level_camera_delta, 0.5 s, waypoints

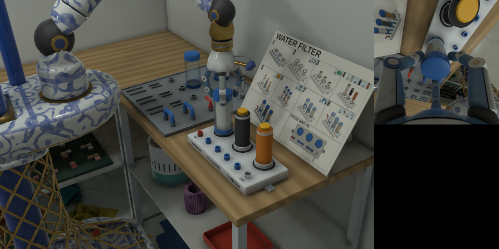R 70 623 1174, 0 100 0, -91 0 -41, 57, tips 0 -37 147, 29 17 146, -35 17 146. Base. Camera 782, -3 52 85, 100 6 0

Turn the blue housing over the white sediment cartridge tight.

R499501502500388501511t500495500i506503500m499504500 B500500500
